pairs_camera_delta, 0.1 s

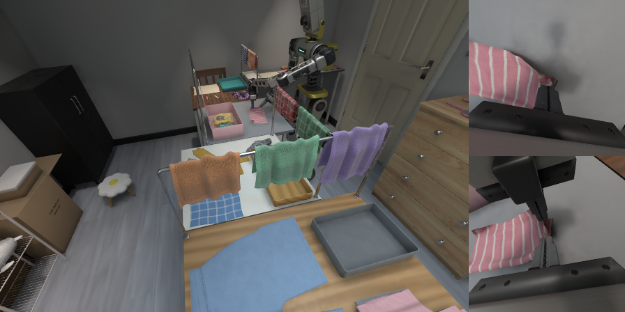R 232 -438 1703, -68 61 40, -6 -59 81, 2. L 160 -428 1703, 8 80 60, -6 -60 80, 2. Base. Camera 1583, -6 -77 -64

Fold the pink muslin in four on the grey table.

R: position x=+0 y=-6 z=-7 rotation rx=+0.2 ry=-0.1 rz=+0.1 grip=+1 | L: position x=-1 y=-7 z=-7 rotation rx=+0.4 ry=-0.2 rz=+0.2 grip=+1
